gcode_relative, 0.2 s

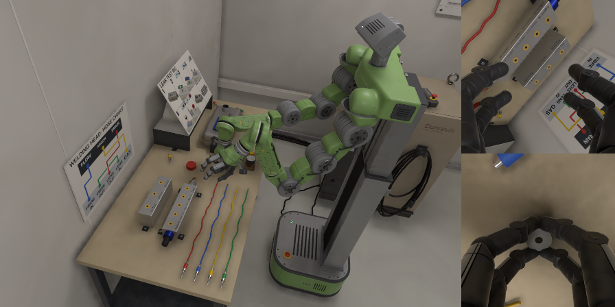R 580 104 23, 0 0 -100, -50 -86 0, 0, tips 19 -6 146, 18 8 146, -18 8 146, -18 -6 146. L 561 396 250, 60 24 -76, 51 62 60, 64, tips 18 40 147, 18 -40 147, -18 -39 146, -18 39 146. Base. Camera 345 1250 1136, 13 -74 -66, -97 -23 7

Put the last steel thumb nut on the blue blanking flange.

T1 G91 G1 X2.5 Y-9.1 Z17.9 A0.0 B-0.2 C-4.8 S0.3
T1 M100 (middle) 0.0 -1.1 -0.3
T2 G91 G1 X0.0 Y0.0 Z0.0 A0.0 B0.0 C0.0 S64.3
